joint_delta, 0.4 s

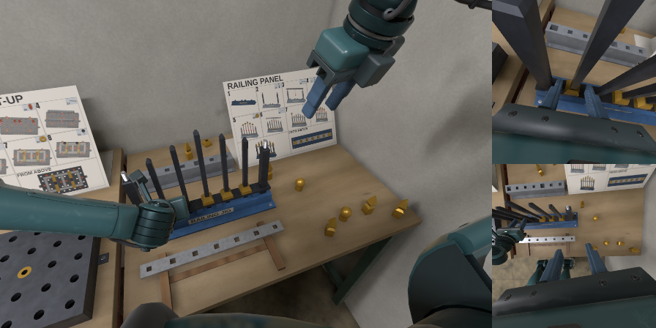R joints 146 68 -116 124 -73 87 44, 387 -269 387, 34 6 -94, 17 -99 0, 43. L joints 94 13 -126 106 -148 69 119, 512 36 101, 73 -1 -69, -1 -100 0, 43. Torso joints 414. Base. Head -21 42. Camera 108 -30 569, 69 -26 -67, -35 -94 0

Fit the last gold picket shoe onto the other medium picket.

R532479501468533520487500 L559521535654573580513500 T501 B500500500
